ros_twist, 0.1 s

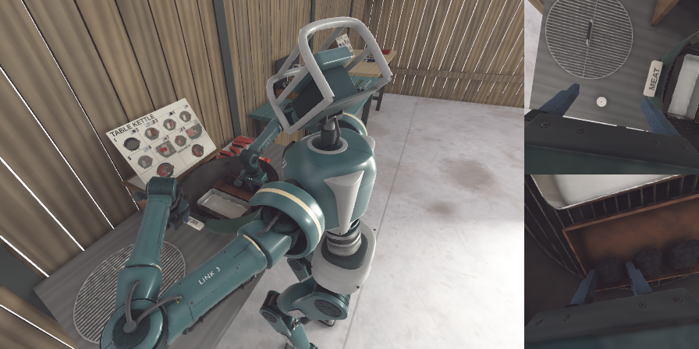R 365 -133 133, -1 -18 -98, 100 -3 0, 51. L 390 304 300, 30 0 -95, -1 -100 0, 110. Base. Camera -122 529 856, 45 -65 -61, -85 -52 -7

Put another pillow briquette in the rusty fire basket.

right_twist: {linear: {x: -0.019, y: -0.033, z: 0.151}, angular: {x: 0.04, y: -0.02, z: -0.04}}
right_gripper: {position: 0.051}
left_twist: {linear: {x: 0.000, y: 0.000, z: 0.000}, angular: {x: 0.00, y: 0.00, z: 0.00}}
left_gripper: {position: 0.110}
cmd_vel: {linear: {x: 0.000, y: 0.000}, angular: {z: 0.00}}
